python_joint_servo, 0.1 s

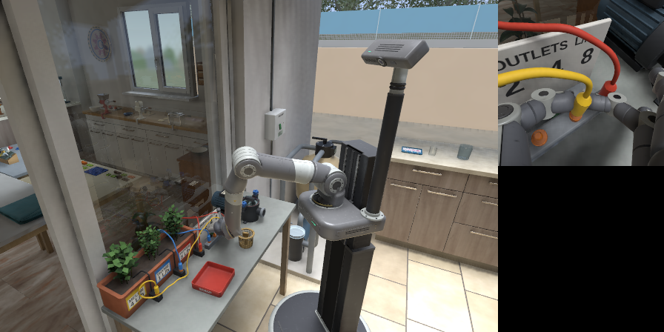R joints -1 66 -17 113 92 -51 97, 495 -353 62, 8 -86 -50, -98 -16 11, 10, tips 0 -18 156, 30 95 176, 0 15 158, -30 95 176. Torso joints 869. Base. Camera 695 963 1018, -25 -88 -41, -96 28 -1
arm.servo_j([-0.015, 1.149, -0.295, 1.967, 1.601, -0.898, 1.691])
arm.gripper.move(0.010)
arm.move_thumb(0.000, -0.018, 0.156)
arm.move_index(0.030, 0.095, 0.176)
arm.move_middle(0.000, 0.015, 0.158)
arm.move_ring(-0.030, 0.095, 0.176)
torso.move(0.869)
base.move(0.000, 0.000, 0.000)

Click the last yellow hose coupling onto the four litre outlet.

arm.servo_j([-0.001, 1.162, -0.279, 1.957, 1.597, -0.912, 1.701])
arm.gripper.move(0.000)
arm.move_thumb(0.000, 0.004, 0.142)
arm.move_middle(0.000, -0.020, 0.132)
torso.move(0.868)
